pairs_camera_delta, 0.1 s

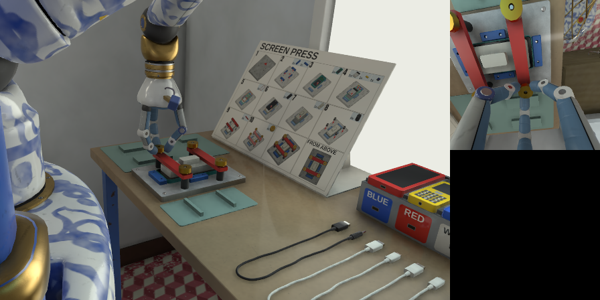R -141 -10 860, -6 94 34, -100 -8 4, 19, tips 0 -17 146, 17 8 146, -15 8 146. Base. Camera 359, 6 -94 -35

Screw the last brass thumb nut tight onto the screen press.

position x=-1 y=+0 z=+0 rotation rx=-1.8 ry=+27.1 rz=+10.1 grip=-15 thumb thumb_x=+0 thumb_y=+11 thumb_z=-5 index index_x=-17 index_y=-7 index_z=-9 middle middle_x=+16 middle_y=-8 middle_z=-8 | base forward=+0 left=+0 turn_left=+0.0
